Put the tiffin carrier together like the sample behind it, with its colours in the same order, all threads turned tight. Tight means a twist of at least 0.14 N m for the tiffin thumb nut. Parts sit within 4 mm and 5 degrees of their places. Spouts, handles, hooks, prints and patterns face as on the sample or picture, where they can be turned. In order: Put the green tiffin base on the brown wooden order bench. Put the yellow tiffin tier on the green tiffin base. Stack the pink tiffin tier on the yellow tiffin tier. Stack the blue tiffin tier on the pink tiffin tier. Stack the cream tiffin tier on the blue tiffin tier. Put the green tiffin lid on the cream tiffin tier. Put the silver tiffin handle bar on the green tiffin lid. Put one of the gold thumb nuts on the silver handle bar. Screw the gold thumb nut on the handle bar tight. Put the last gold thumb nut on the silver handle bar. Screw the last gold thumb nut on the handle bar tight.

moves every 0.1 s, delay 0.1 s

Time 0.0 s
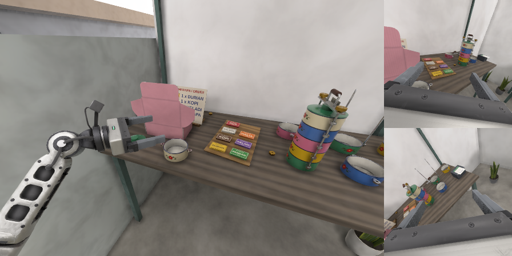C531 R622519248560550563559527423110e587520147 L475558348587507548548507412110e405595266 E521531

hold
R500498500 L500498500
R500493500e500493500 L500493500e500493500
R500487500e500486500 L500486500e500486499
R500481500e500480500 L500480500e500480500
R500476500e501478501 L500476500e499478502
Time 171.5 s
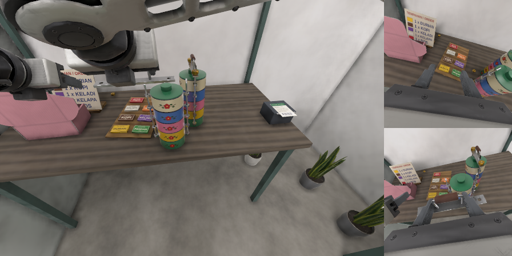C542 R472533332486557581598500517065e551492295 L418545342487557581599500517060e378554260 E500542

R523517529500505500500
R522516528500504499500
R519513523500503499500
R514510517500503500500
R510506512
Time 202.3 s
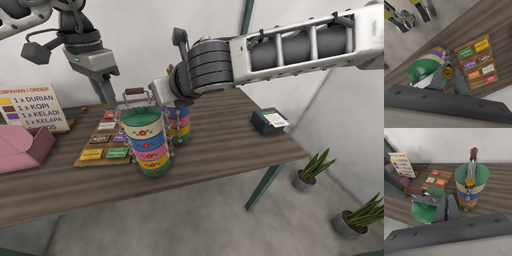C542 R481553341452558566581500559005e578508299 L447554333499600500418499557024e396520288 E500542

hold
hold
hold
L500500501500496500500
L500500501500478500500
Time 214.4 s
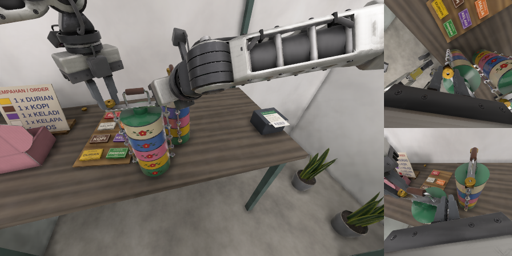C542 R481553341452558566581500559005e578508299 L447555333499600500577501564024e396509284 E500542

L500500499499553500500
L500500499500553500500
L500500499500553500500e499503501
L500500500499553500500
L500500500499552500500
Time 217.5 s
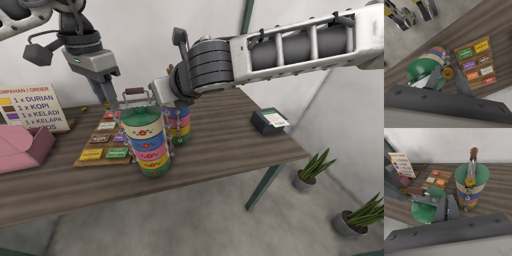C542 R481553341452558566581500559005e578508299 L447555333499600500412499548034e395520287 E500542

L501500500500453500500e500495499
L501500500500448500500
L500500500501447500500
L500500500501447500500
L500500500500448500500e500494498
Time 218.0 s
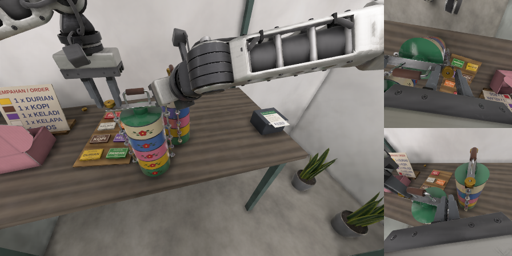C542 R481553341452558566581500559005e578508299 L447555333499600500409499458034e395518287 E500542

L500500500500448500500
L500500500500447501500
L500500500500447501500
L501499500501447500500
L501499500501448500500
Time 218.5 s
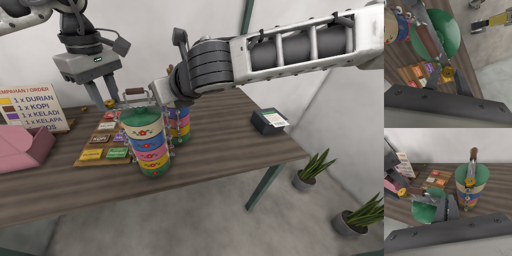C542 R481553341452558566581500559005e578508299 L447555333499600499475499403034e395516286 E500542

L500500500500448500500e500493498
L500501500500447500500
L500500500501447500500
L500500500501447501500
L500500500500447501500
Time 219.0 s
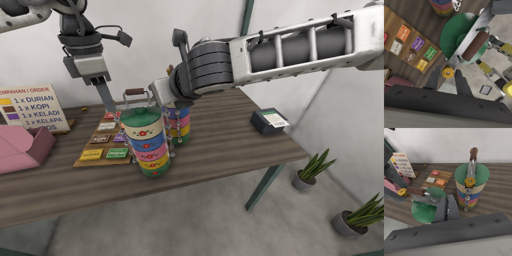C542 R481553341452558566581500559005e578508299 L447555333499600500567500425034e395514285 E500542

L501500500500448500500e501493498
L500500500501448500500
L500500500501447500500
L500500500500447500500
L500500500500447500500
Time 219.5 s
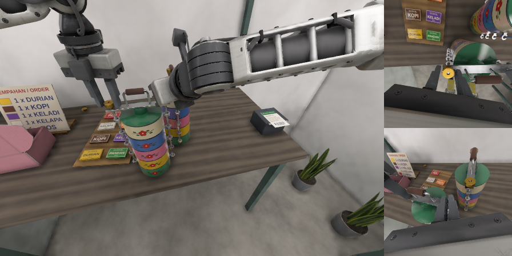C542 R481553341452558566581500559005e578508299 L447555333499600500599501514034e395511284 E500542

L500500500500447501500e502493498
L500500500500448501500
L501499501501448500500
L501500500501447500500
L500500500500447500500
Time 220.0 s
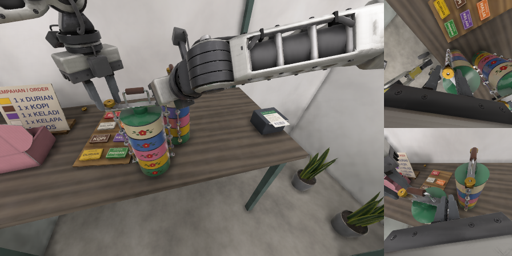C542 R481553341452558566581500559005e578508299 L447555333499600500543500590034e396508283 E500542

L500500500500447500500e502491498
L500500500500459501500
L500500500500480501500
L500500500500495500500
hold
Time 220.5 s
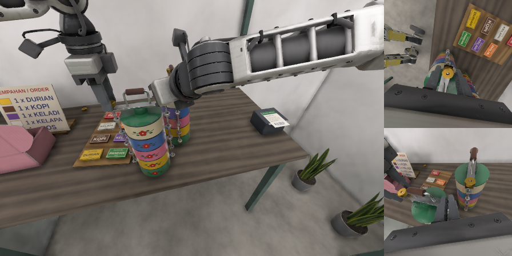C542 R481553341452558566581500559005e578508299 L447555333499600500478500597034e396506283 E500542

hold
L500500500500500500483
hold
hold
hold
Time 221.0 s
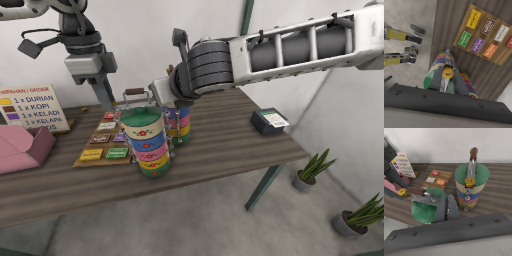C542 R481553341452558566581500559005e578508299 L447555333499600500478500597024e396506283 E500542

L501500500500512500492
L501500500500533500500
L500500500499548500500
L500500500499552499500
L500500500499552499500
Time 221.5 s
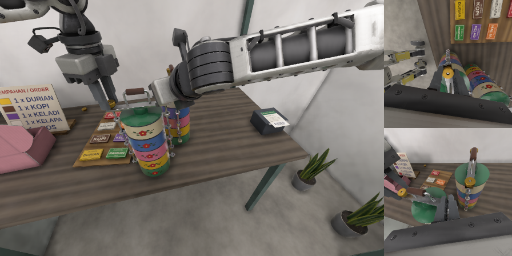C542 R481553341452558566581500559005e578508299 L447555333499600500538501593024e396508284 E500542

L500500500500553500500
L500500500500553500500e500503501
L500500500499553500500
L500500500499553500500
L500500500500553500500
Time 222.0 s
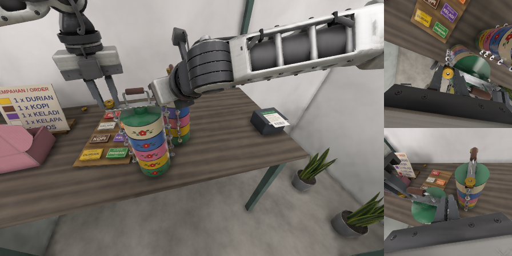C542 R481553341452558566581500559005e578508299 L447555333499600499599501510024e396511285 E500542

L500500499500552500500
L500500499500552500500e499502500
L500500500499553500500
L500500500499553500500
L499500500499553500500
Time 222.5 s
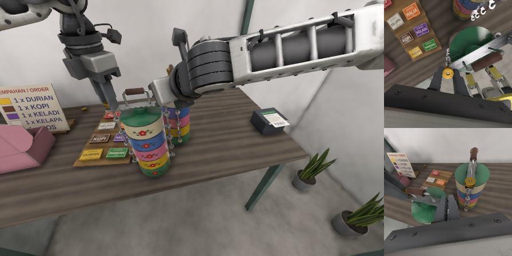C542 R481553341452558566581500559005e578508299 L448555333499600500564501423024e395513286 E500542

L499500500499553499500
L499500500499553500500e499503500
L499500500500552500500
L500500500500552500500
L500500500499553500500
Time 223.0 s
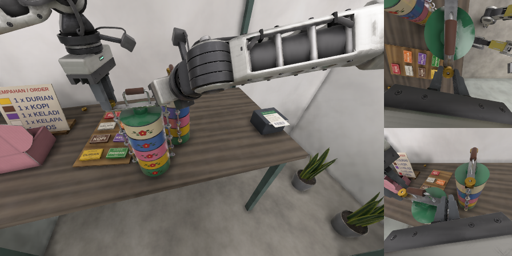C542 R481553341452558566581500559005e578508299 L447555333499600500472500404023e395516286 E500542

L500500500499553500500
L500500500499553500500e500502501
L500500500499553500500
L500500500499553500500
L500500500499553500500
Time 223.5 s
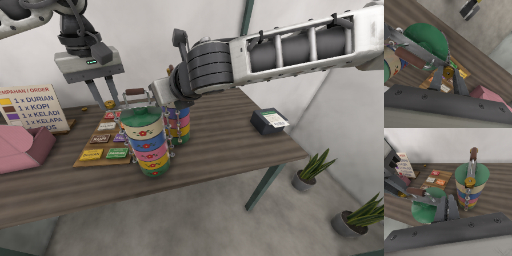C542 R481553341452558566581500559005e578508299 L447555333499600500404499471023e395518287 E500542

L500500500499553500500
L500500500499552500500e501501501
L500500500499552500500
L500500500499541500500
L500500500499521500500
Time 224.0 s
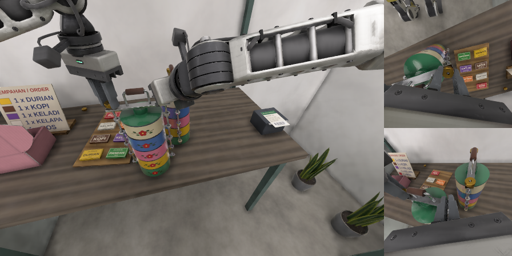C542 R481553341452558566581500559005e578508299 L447555333499600500413499549023e395520287 E500542

hold
hold
L499500500500500500511
hold
hold
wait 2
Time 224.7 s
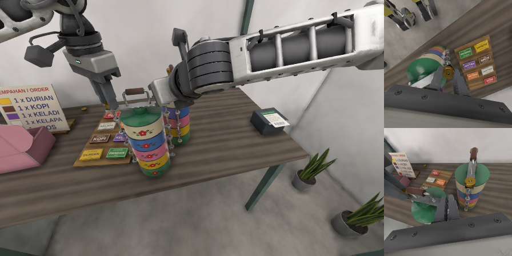C542 R481553341452558566581500559005e578508299 L447555333499600500416499554034e395520287 E500542

hold
L500500500500496500500
L501500500500478500500
L501500500500458500500
L500500500500449500500e500493498
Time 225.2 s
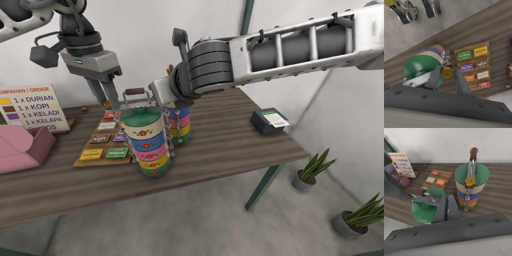C542 R481553341452558566581500559005e578508299 L447555333499600499401499515034e395520287 E500542

L500500500500448500500
L500499500501447501500
L500500500501447501500
L501500500501448500500
L500500500500448500500
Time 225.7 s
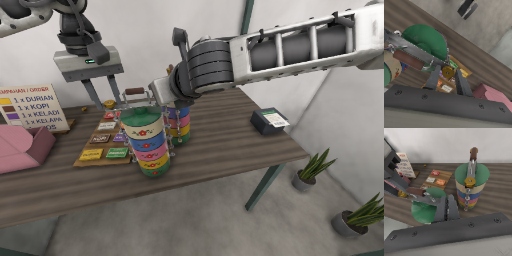C542 R481553341452558566581500559005e578508299 L447555333499600500432499427034e395517287 E500542

L500500500500447500500
L500500500501447500500e500494498
L500500500501447500500
L500499500500447500500
L500500500500447500500
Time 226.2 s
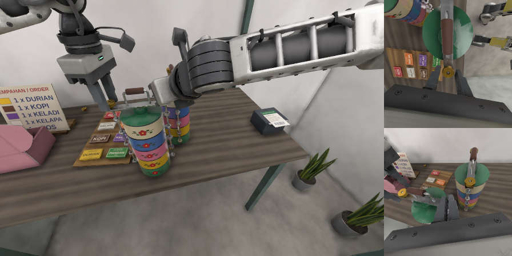C542 R481553341452558566581500559005e578508299 L447555333499600499524499403034e395515286 E500542

L501500500501448501500e500494498
L501500500501448501500
L500500500500447500500
L500500500500447500500
L500500500501447500500e500493497
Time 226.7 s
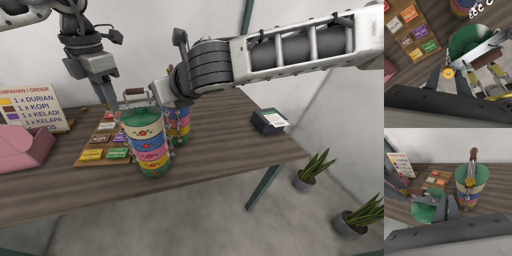C542 R481553341452558566581500559005e578508299 L447555333499600499594501466034e395513285 E500542

L501500500501448500500
L500500500500448500500
L500500500500447500500
L500500500500447501500
L500500500500447501500
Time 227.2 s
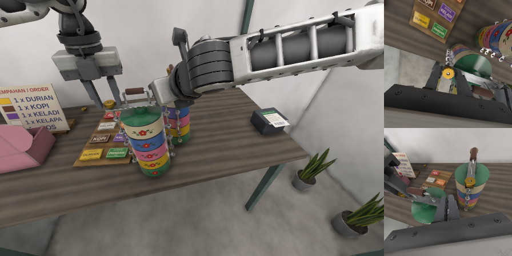C542 R481553341452558566581500559005e578508299 L447555333499600500586501551034e396510284 E500542

L500500500501447500500e501492497
L500500500501448500500
L500500500500448500500
L500500500500447500500
L501499500500451501500
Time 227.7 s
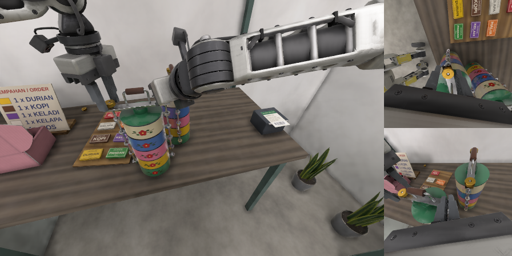C542 R481553341452558566581500559005e578508299 L447555333499600500496500600034e396507283 E500542

L501500500500469501500
hold
hold
hold
L500500500500500500482
hold
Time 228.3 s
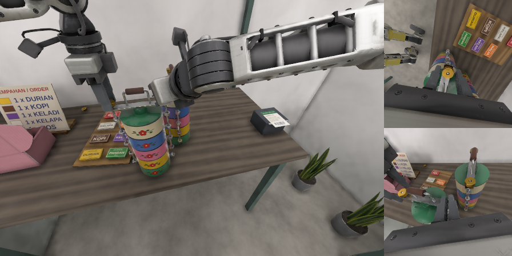C542 R481553341452558566581500559005e578508299 L447555333499600500479500598034e396506283 E500542

hold
hold
L500500500500512500500
L500500500500534499492e499501500
L500500500499550499500
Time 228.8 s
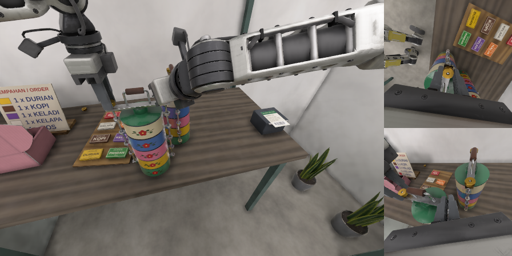C542 R481553341452558566581500559005e578508299 L447555333499600500501500600023e396507283 E500542

L500500500499555500500
L500500500499555500500
L499500500499555500500
L499500500499555500500
L499500500499555500500e499504501
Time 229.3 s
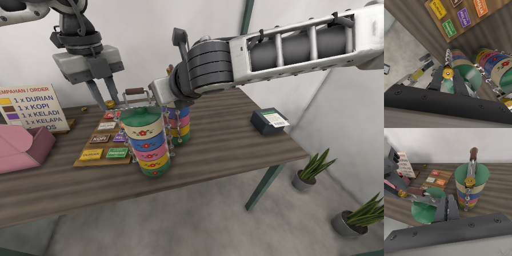C542 R481553341452558566581500559005e578508299 L447555333499600500586501551023e395511284 E500542

L499500500499555500500
L499500500499555500500
L499500500499555500500
L499500500499556500500e500503501
L499500500499556500500
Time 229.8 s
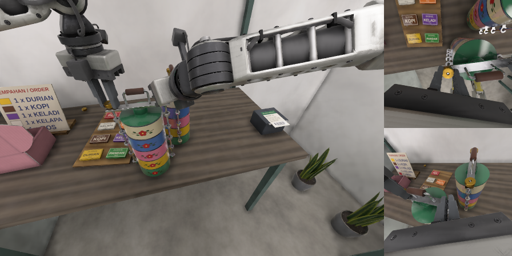C542 R481553341452558566581500559005e578508299 L447555333499600500588501453023e395513285 E500542

L499500500499555500500
L499500500499555500500
L499500500499555500500
L499500499499555500500e500502501
L499500499499556500500
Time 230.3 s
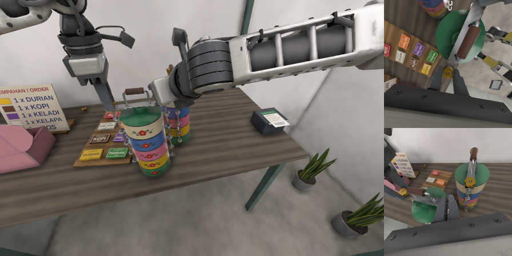C542 R481553341452558566581500559005e578508299 L447555333499600501516501401024e395516286 E500542

L500500499499545500500
L501500499499523500500
R501500501501500500500
hold
hold
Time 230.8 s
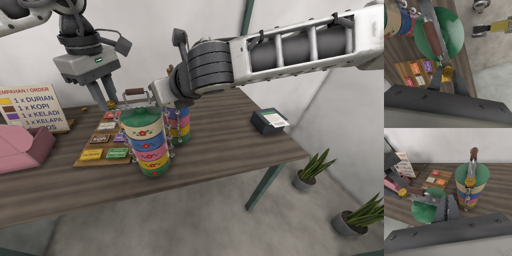C542 R481553341452557566581500559005e578508299 L447555333499600500467500406025e395517286 E500542

hold
L500500500500521500500
L500500500499541500500
L500500500499548500500
L501500499499546500500e501501501
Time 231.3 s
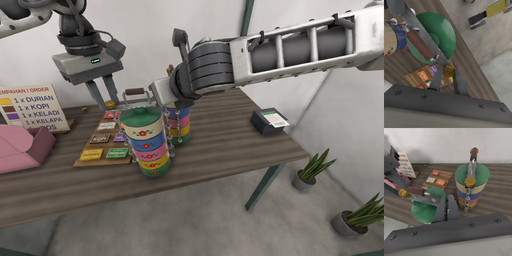C542 R481553341452557566581500559005e578508299 L447555333499600500428499431025e395518287 E500542

L501500499500531500500
L500500499
hold
hold
R500500500500500500500
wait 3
R500500500500500500531 L500500500499500500511
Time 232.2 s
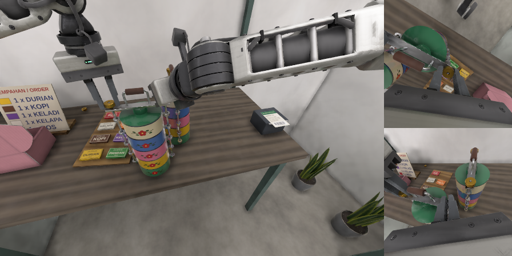C542 R481553341452557566581500559005e578508299 L447555333500600500412500452025e395518287 E500542

hold
hold
hold
R502497498 L500495500
R507488492 L500483500e503488499
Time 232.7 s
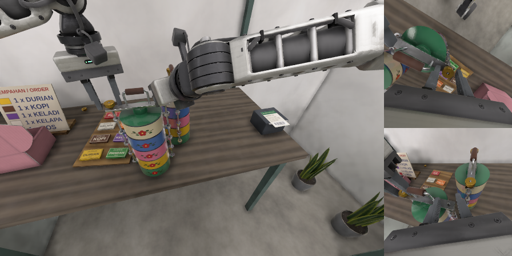C542 R481553341452557566581500559036e579508299 L447555333500600499412499452036e395518287 E500542

R515480489500501500500 L499474501500498500500e505480498
R526478491500504500500 L498474505498493499500e507482500
R536483499500507500500 L496482510496488498500e508485501
R544491512500509500500 L494492514496484497500e507489501
R548498520500511500500 L494498515496483497500
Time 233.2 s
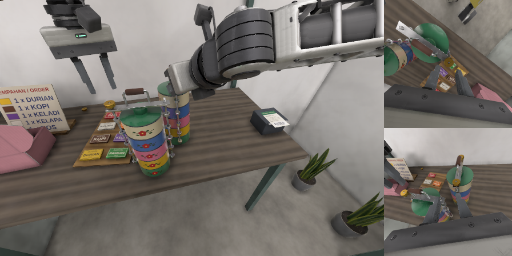C542 R497544340458557571586500551036e591504292 L445544337503600495421499439036e399509287 E500542

R551501522500512500500 L493501516496482496500
R552501519500513499500 L493502516496482495500
R553501515500513500500 L494501515496482495500
R553501512500513500500 L494501515497482496500
R554502509500513500500 L494501516497482495500
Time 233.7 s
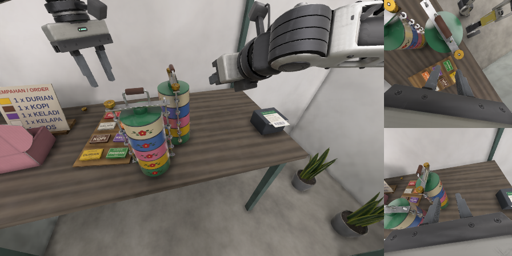C542 R525544349475557578595500530036e607509282 L442545345514599490446499416036e401510289 E500542

R555501506500513500500e524506475 L494501516497482495500
R555501502500513500500 L494501516498482495500
R555501498500513500500 L495501516499483495500
R555501494500513499500 L495500516499483494500
R554501491500513499500 L494500517499482494500
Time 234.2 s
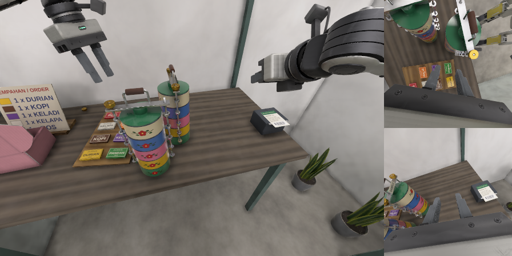C542 R558545348497557582600500504036e620515267 L439545355528596493480499402036e403512292 E500542

R553501489500512500500 L493501517499482494500
R550501488499512500500 L494501517500482494500
R545500488500511500500 L494500517500482494500
R536500490500508500500 L493500516500482494500
R527501493500506500500 L494501514501482494500
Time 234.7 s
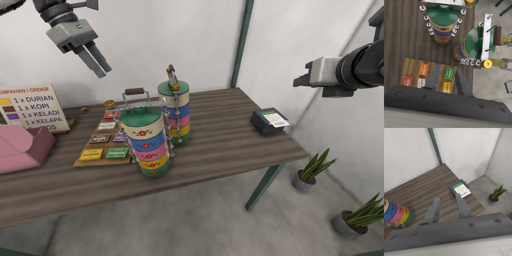C542 R580545343511557581599500486036e628524251 L436545363539592503510499401036e404514293 E500542

R517501496500504500500 L494501511502482494500
R507500498 L494500509502483494500
R502500499 L493500507502482495500
L494500504503482495500
L494500501503482495500
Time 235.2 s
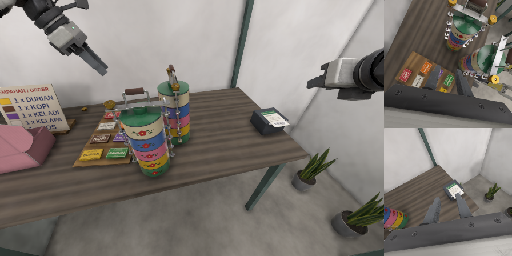C542 R585545341514557581599500483036e629526247 L432545367544587522546500411036e396517288 E500542

L494500499503482495500
L494500497504483495500
L494500494504483495500
L494500491504482495500
L494500489504482496500
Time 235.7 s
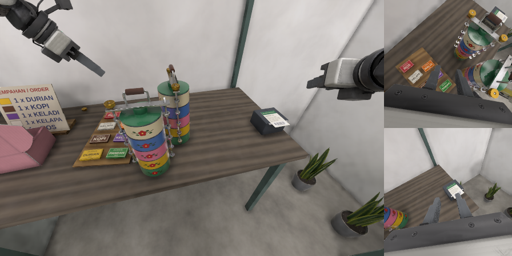C542 R585545341514557581599500483036e629525248 L429546365542581541570500429036e385520276 E500542

L494500487505482496500
L494500486505482496500
L493500485505482496500
L493500485505482497500
L493500486505482498500
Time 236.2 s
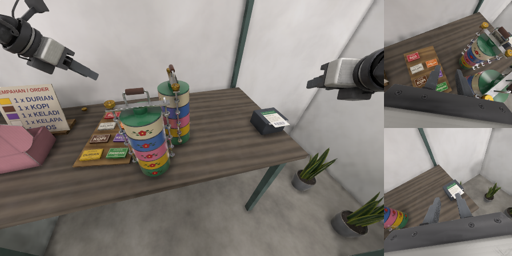C542 R585545341514557581599500483036e629525248 L426545358530573561590500456036e377523262 E500542

L493500486505482498500
L492500485505482498500
L492500485506482498500
L492500485506482499500
L492500485506482499500
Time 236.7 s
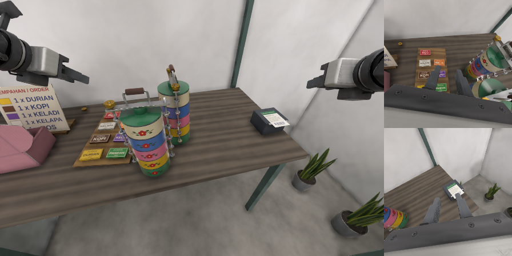C542 R585545341514557581599500483036e629525248 L421545349506564576600500491036e373526253 E500542

L492500485506483500500
L492500486505485500500
L494500488504487500500
L495500491503490500500
L497500495502494500500
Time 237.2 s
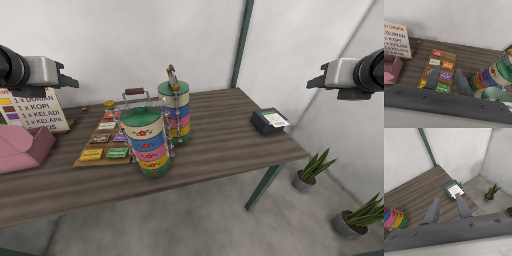C542 R585545341514557581599500483036e629525248 L417545342488558581599500515036e372527250 E500542

hold
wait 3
L500501500
hold
L501501500
hold
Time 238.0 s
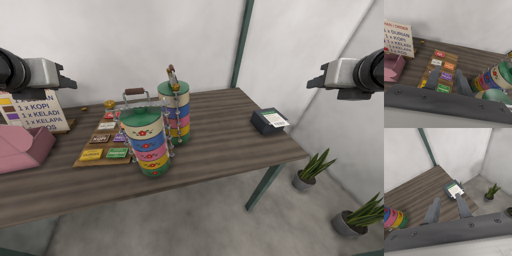C542 R585545341514557581599500483036e629525248 L418545342487557581599500516036e372527250 E500542

hold
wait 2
R499498502501501500500
R498495504503501501500
R497492507506500503500
R496488509509499504500
